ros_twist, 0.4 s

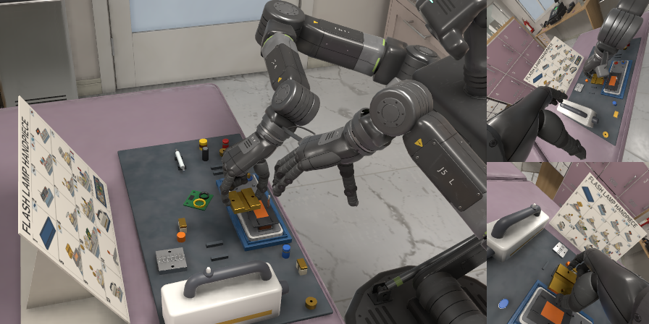R 574 -58 125, 1 0 -100, 100 3 1, 33, tips 15 13 124, 15 79 125, 7 44 63, -10 41 57, -22 41 52. L 521 149 291, 0 0 -100, -77 64 0, 96, tips 15 12 123, 21 -106 124, 4 -106 125, -13 -107 122, -28 -104 102. Camera 922 867 950, -28 -75 -60, -94 33 3

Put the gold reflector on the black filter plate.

right_twist: {linear: {x: -0.100, y: -0.061, z: -0.021}, angular: {x: 0.00, y: 0.01, z: -0.14}}
right_gripper: {position: 0.018}
right_thumb: {thumb_x: 0.000, thumb_y: 0.000, thumb_z: 0.000}
right_index: {index_x: 0.000, index_y: 0.000, index_z: 0.000}
right_middle: {middle_x: 0.000, middle_y: 0.000, middle_z: 0.000}
right_ring: {ring_x: 0.000, ring_y: 0.004, ring_z: -0.003}
right_little: {little_x: 0.000, little_y: 0.000, little_z: 0.000}
left_twist: {linear: {x: 0.000, y: -0.001, z: 0.000}, angular: {x: 0.00, y: 0.00, z: 0.00}}
left_gripper: {position: 0.096}
left_thumb: {thumb_x: 0.000, thumb_y: 0.000, thumb_z: 0.000}
left_index: {index_x: 0.000, index_y: 0.000, index_z: 0.000}
left_middle: {middle_x: 0.000, middle_y: 0.000, middle_z: 0.000}
left_ring: {ring_x: 0.000, ring_y: 0.000, ring_z: 0.000}
left_little: {little_x: 0.000, little_y: 0.000, little_z: 0.000}
